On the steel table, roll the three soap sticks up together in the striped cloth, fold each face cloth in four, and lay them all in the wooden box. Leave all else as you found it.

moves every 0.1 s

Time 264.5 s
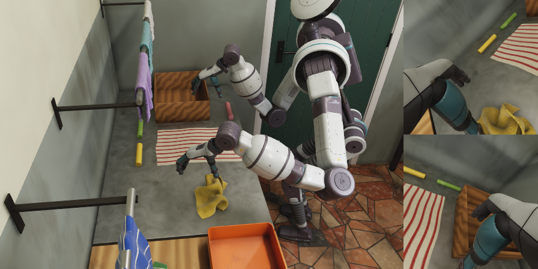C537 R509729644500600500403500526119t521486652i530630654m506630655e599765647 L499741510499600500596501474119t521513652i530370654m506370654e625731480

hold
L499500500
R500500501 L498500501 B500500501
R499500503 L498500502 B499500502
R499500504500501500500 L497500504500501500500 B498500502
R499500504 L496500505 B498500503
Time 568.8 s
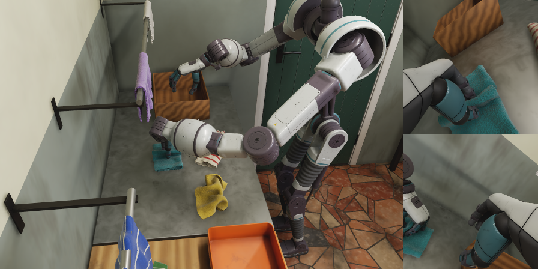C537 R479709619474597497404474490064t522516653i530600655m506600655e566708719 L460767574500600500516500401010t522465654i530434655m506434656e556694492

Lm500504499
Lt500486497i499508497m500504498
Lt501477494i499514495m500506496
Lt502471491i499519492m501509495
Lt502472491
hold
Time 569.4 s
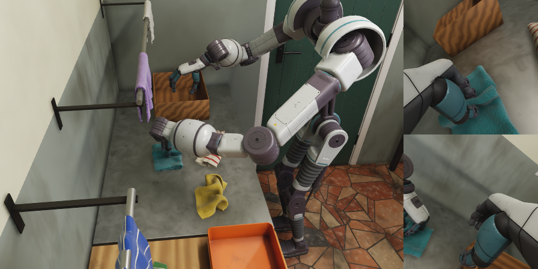C537 R479709619474597497404474490064t522516653i530600655m506600655e566708719 L460767574500600500516500401006t523462654i534436655m506435655e556694492

Li495517493
hold
hold
Lt502472491
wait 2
Li497518492m500510495
hold
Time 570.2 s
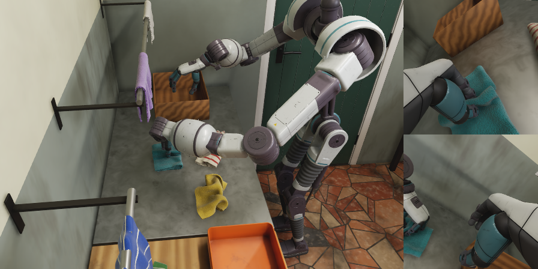C537 R479709619474597497404474490064t522516653i530600655m506600655e566708719 L460767574500600500516500401006t522462654i530436655m506435655e556694492

hold
Lt503472491
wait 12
L500499500
L500496500
L500493500
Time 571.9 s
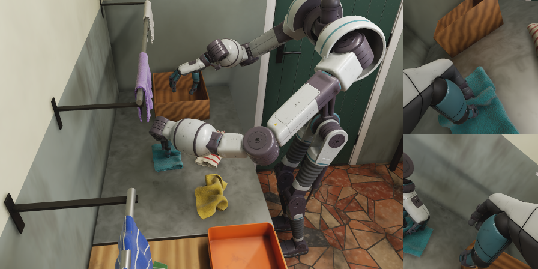C537 R479709619474597497404474490064t522516653i530600655m506600655e566708719 L460766574500600500516500401006t520462654i527435655m506435655e556694492

L500491500
L500489500
L500488500e498492496
L499488500e497492496
L499487500
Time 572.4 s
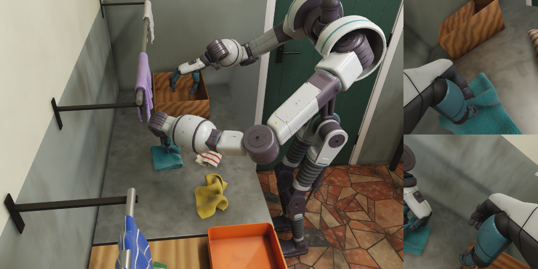C537 R479709619474597497404474490064t522516653i530600655m506600655e566708719 L460759574499600500516500401006t520462654i527435655m506435655e555691490

L501490500
L500488500
L500488500
L500491500
L500493500
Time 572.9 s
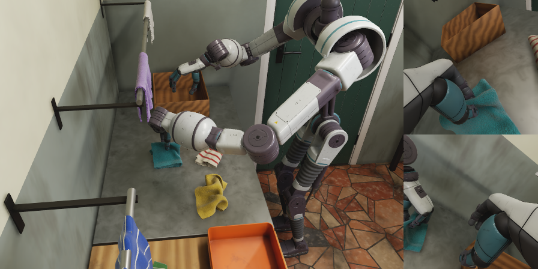C537 R479709619474597497404474490064t522516653i530600655m506600655e566708719 L460754574500600500516500401006t520462654i527435655m506435655e555689488

L499495500
L500497500
hold
hold
hold
L499493501500499500500
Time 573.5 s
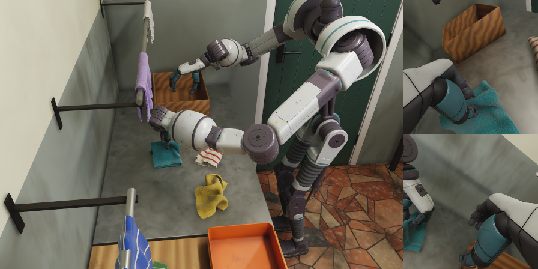C537 R479709619474597497404474490064t522516653i530600655m506600655e566708719 L460753574500600500516500401006t520462654i527435655m506435655e555689488

L498485501500498500500
L498478502500496500500
L498477502500495500500
L497477503500494500500
L495479502500493500500
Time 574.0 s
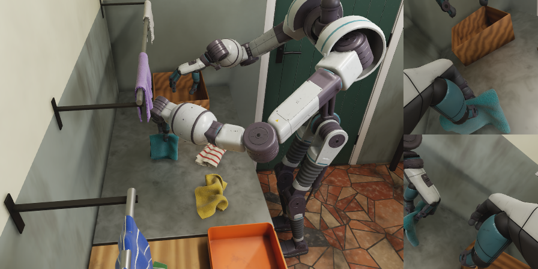C537 R479709619474597497404474490064t522516653i530600655m506600655e566708719 L459742576500600500524500403006t520462654i527435655m506435655e554685485

L494484504500491500500e497491496
L491489505500490500500
L486491506501488500500
L481491507501486500500
L477492508500484500500
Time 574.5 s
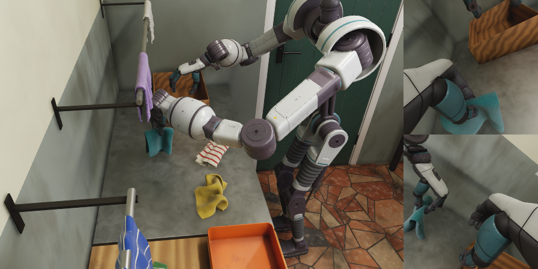C537 R479709619474597497404474490064t522516653i530600655m506600655e566708719 L451736578500600500544500410006t520462654i527435655m506435655e551682486

L475493509499482500500
L474495509500482501500
L473496508500482501500
L473497507500483501500
L474498507499483501500
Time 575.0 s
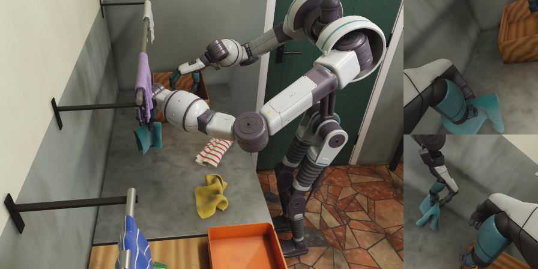C537 R479709619474597497404474490064t522516653i530600655m506600655e566708719 L437733583501600501570500429006t519462654i527436655m506435655e546680494

L476500507499484501500
L476501507500484501500
L474501506500484501500e488495519
L473501505499484501500
L473501506499484501500
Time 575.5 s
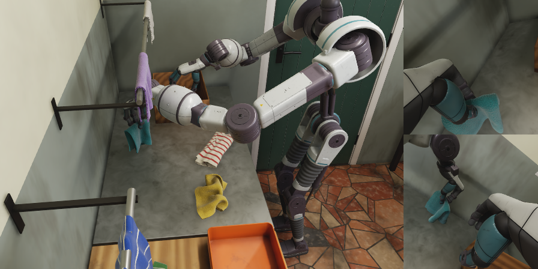C537 R479709619474597497404474490064t522516653i530600655m506600655e566708719 L424733586500600500588500452006t519462654i527436655m506435655e539678504

L474503506499484501500
L474502505499484501500
L475501505499485501500
L478502504499487501500
L482503503499489501500
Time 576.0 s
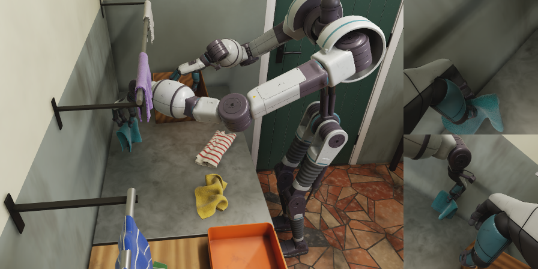C537 R479709619474597497404474490064t522516653i530600655m506600655e566708719 L411734589500600500597500477006t518462654i527436655m506435655e534676518

L486502502500492500500
L489501502500494500500
hold
L499500500499498501500
L500500499
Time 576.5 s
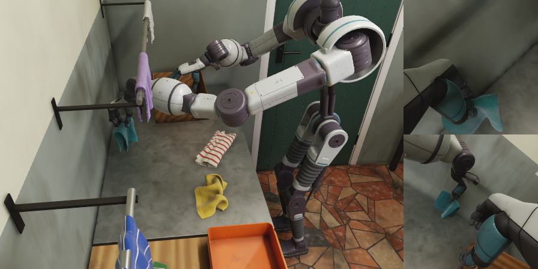C537 R479709619474597497404474490064t522516653i530600655m506600655e566708719 L407734589500600500599500485006t518462654i527436655m506435655e531675525

hold
hold
hold
hold
hold
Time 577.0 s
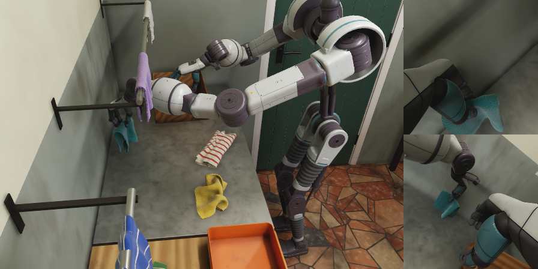C537 R479709619474597497404474490064t522516653i530600655m506600655e566708719 L407734589500600500599500484006t518462654i527436655m506435655e531675525

hold
hold
hold
hold
hold
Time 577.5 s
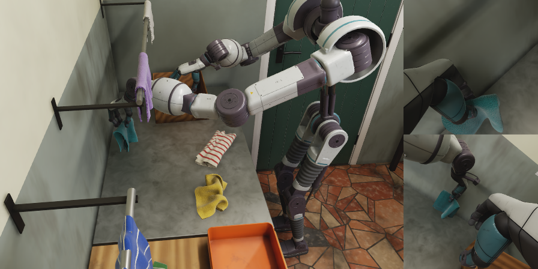C537 R479709619474597497404474490064t522516653i530600655m506600655e566708719 L407734589500600500599500484006t518462654i527436655m506435655e531675525

hold
hold
hold
hold
hold
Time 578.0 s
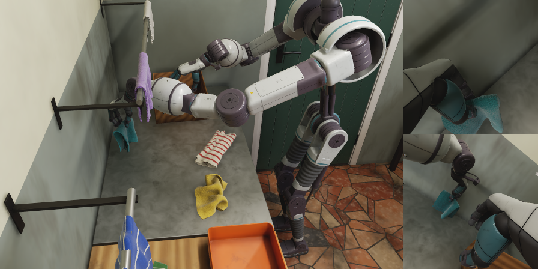C537 R479709619474597497404474490064t522516653i530600655m506600655e566708719 L407734589500600500599500484006t518462654i527436655m506435655e531675525

hold
hold
hold
hold
L497500500500500503500
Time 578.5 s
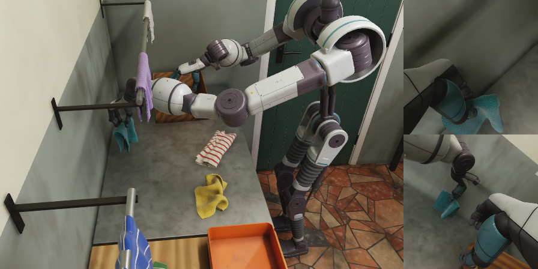C537 R479709619474597497404474490064t522516653i530600655m506600655e566708719 L407734589499600500599501484006t518462654i527436655m506435655e531675525

L495500501501500506500
L493501501502500509500
L492501500502500512500
L493501500502500513500
L494501501502500514500
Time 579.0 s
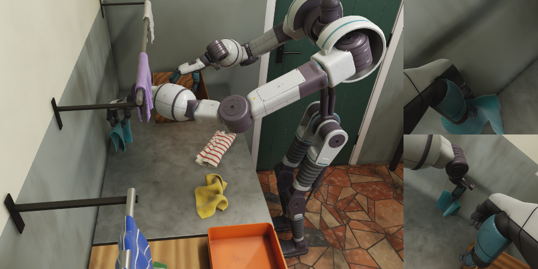C537 R479709619474597497404474490064t522516653i530600655m506600655e566708719 L402734590481598503597519484006t518461654i527435655m506435655e534680521

L494500501502500514500e509513489
L495502500502500514500e510514490
L497501500502500513500i502519492
L500503500502500512500
L504506499501499511500
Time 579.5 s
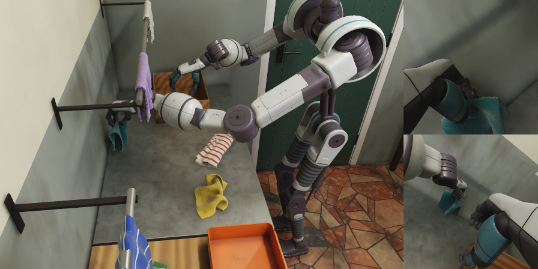C537 R479709619474597497404474490064t522516653i530600655m506600655e566708719 L400735590459591507590541485005t520461654i535437655m506435655e540687516

L509510498501499510500i494517493
L514513498501500509500
L517516497501500507500
L517516497501500506500t506472491i498519492
L516513497501500505500m501511495
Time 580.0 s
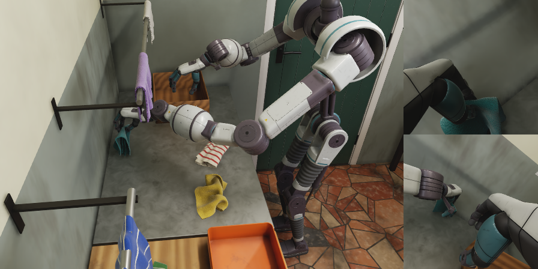C537 R479709619474597497404474490064t522516653i530600655m506600655e566708719 L407741589447585508584553487005t516461653i526436655m506435655e550701512

L516511498
L516510498500500503500t508472491
L516510497
L517510497500500502500e514511491
L516508498
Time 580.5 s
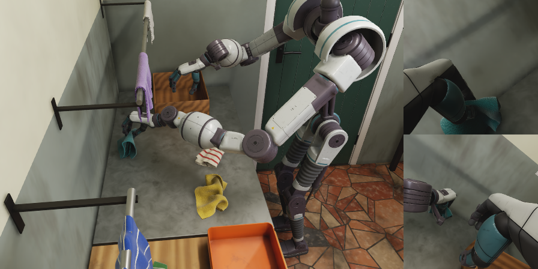C537 R479709619474597497404474490064t522516653i530600655m506600655e566708719 L416746588444582509581557487005t516461653i526436655m506435655e558708508

L516509498501500501500
L516510497
L516510497
L515510498
L515511498
